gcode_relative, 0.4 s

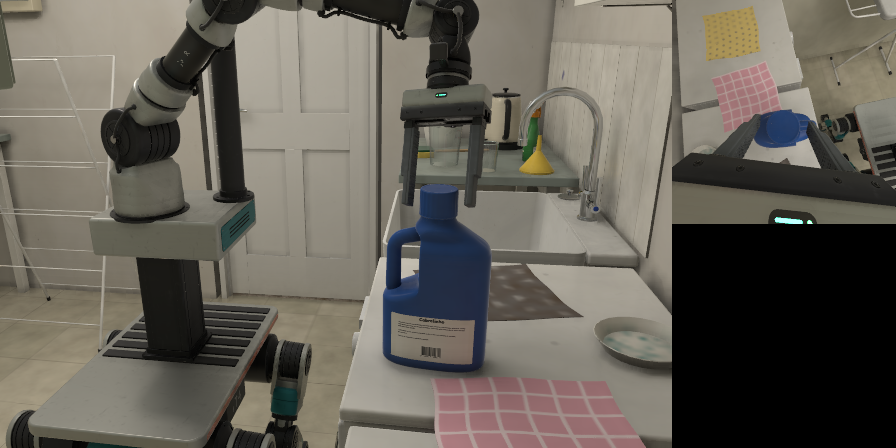R 221 578 272, 42 -5 -91, -33 -94 -10, 86. Camera 1060 571 504, -94 -17 -31, -17 99 -2

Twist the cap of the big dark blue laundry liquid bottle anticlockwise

G91 G1 X-0.9 Y-0.9 Z4.7 A9.2 B0.8 C-18.1 S85.9
